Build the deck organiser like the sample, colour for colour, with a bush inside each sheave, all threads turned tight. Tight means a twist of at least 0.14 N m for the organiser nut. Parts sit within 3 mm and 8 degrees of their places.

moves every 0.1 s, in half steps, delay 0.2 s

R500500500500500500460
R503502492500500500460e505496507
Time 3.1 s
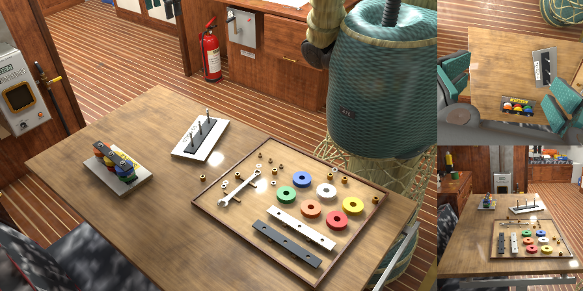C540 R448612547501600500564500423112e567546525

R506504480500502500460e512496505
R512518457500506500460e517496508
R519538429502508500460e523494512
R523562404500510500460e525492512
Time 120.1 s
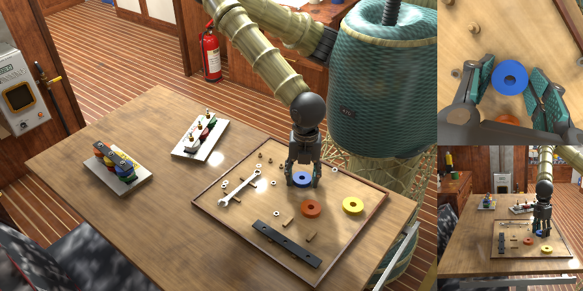C540 R547696440500600500599500484048e487588531

R500500500500500500493
R500488500500500500504
R500470500
R495442506e503482528
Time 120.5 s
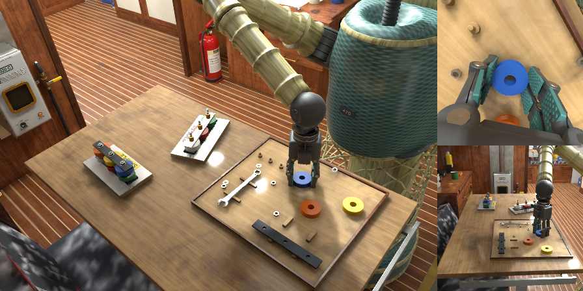C540 R546695440500600500599500484048e487587532

R487414515e499476552
R469408533e493478576
R446422555502504500500e483486597
R426450575e471502612
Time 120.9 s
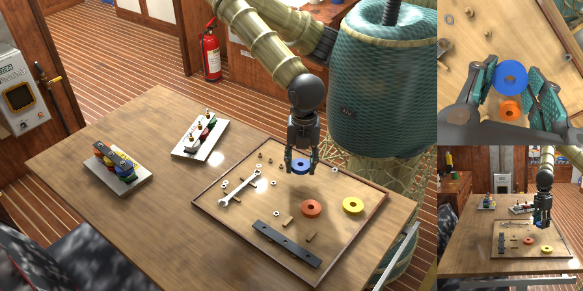C540 R543679443500600500599500484048e487583543

R413480588502504500500e464516621
R409496594500506500500e464528627
R406500595502506500500e468534627
R406500595502504500500e474540626
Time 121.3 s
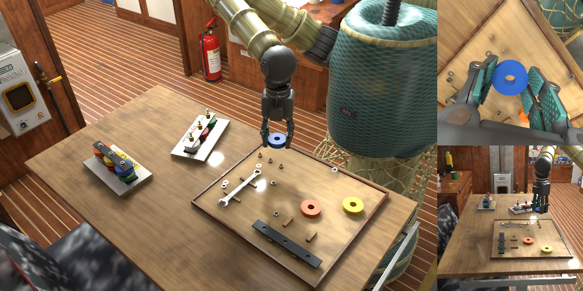C540 R525673461500600499598500480048e480586569

R406502595502504500500e480544627
R406502597502506502500e488548625
R406502595502506502500e492554622
R406502595502506500500e499558618
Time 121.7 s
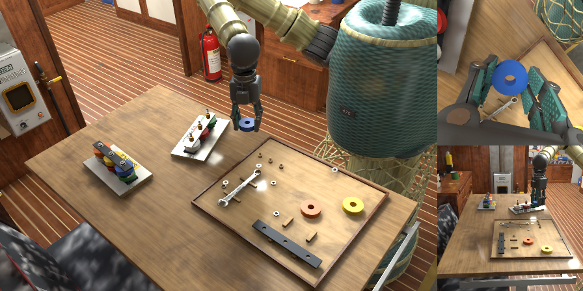C540 R505673482500600499597499477048e475596597

R407502593e503560613
R415502586502504502500e507560597
R429502573502504502500e508552579
R449510553e507538553
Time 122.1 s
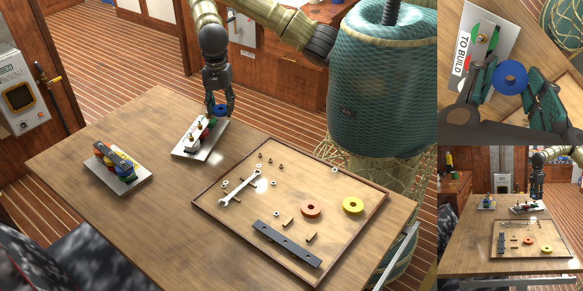C540 R486673502501600499596499473048e476609622

R469518529502502502500e501526526
R487518513
R496510504
hold
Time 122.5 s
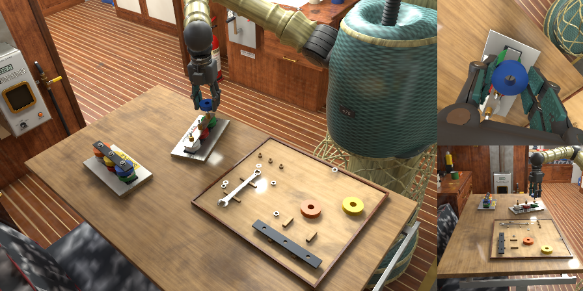C540 R478676510500600499596500472048e477616630

hold
R500508498
R500518498
R500522500
